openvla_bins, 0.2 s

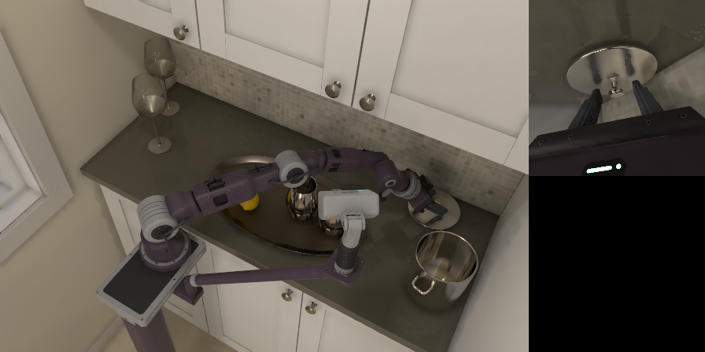R 485 74 1472, 70 30 65, -28 -73 63, 55. Camera 2116, 0 -65 -76

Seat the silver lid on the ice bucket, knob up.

128 128 128 128 127 129 35
